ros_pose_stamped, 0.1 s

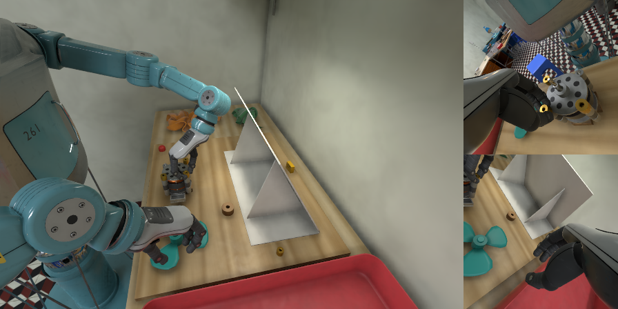R 429 -307 166, 0 0 -100, 92 39 0, 32, tips 15 23 124, 24 70 125, 6 70 126. L 452 -32 113, 0 -1 -100, 87 50 0, 8, tips 17 -35 124, 24 -58 125, 7 -58 125. Base. Camera 482 -544 547, 16 79 -60, 98 -20 1
right_pose: {position: {x: 0.4289, y: -0.3073, z: 0.1665}, orientation: {x: 0.552, y: 0.834, z: 0.001, w: 0.002}}
right_gripper: {position: 0.0316}
right_thumb: {thumb_x: 0.0151, thumb_y: 0.0234, thumb_z: 0.1245}
right_index: {index_x: 0.0239, index_y: 0.0699, index_z: 0.1252}
right_middle: {middle_x: 0.0062, middle_y: 0.0701, middle_z: 0.1255}
left_pose: {position: {x: 0.4524, y: -0.0316, z: 0.1130}, orientation: {x: 0.499, y: 0.866, z: -0.003, w: 0.003}}
left_gripper: {position: 0.0084}
left_thumb: {thumb_x: 0.0169, thumb_y: -0.0345, thumb_z: 0.1238}
left_index: {index_x: 0.0242, index_y: -0.0579, index_z: 0.1250}
left_middle: {middle_x: 0.0066, middle_y: -0.0579, middle_z: 0.1251}
base: {forward: 0.0000, left: 0.0000, turn_left: 0.000}

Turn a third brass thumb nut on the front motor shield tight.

right_pose: {position: {x: 0.4290, y: -0.3078, z: 0.1662}, orientation: {x: 0.552, y: 0.834, z: 0.001, w: 0.002}}
right_thumb: {thumb_x: 0.0147, thumb_y: 0.0237, thumb_z: 0.1242}
right_index: {index_x: 0.0237, index_y: 0.0697, index_z: 0.1251}
right_middle: {middle_x: 0.0061, middle_y: 0.0700, middle_z: 0.1256}
left_pose: {position: {x: 0.4517, y: -0.0331, z: 0.1140}, orientation: {x: 0.498, y: 0.867, z: -0.002, w: 0.000}}
left_gripper: {position: 0.0000}
left_thumb: {thumb_x: 0.0139, thumb_y: -0.0435, thumb_z: 0.1208}
left_index: {index_x: 0.0231, index_y: -0.0537, index_z: 0.1236}
left_middle: {middle_x: 0.0064, middle_y: -0.0537, middle_z: 0.1234}
base: {forward: 0.0000, left: -0.0001, turn_left: 0.000}
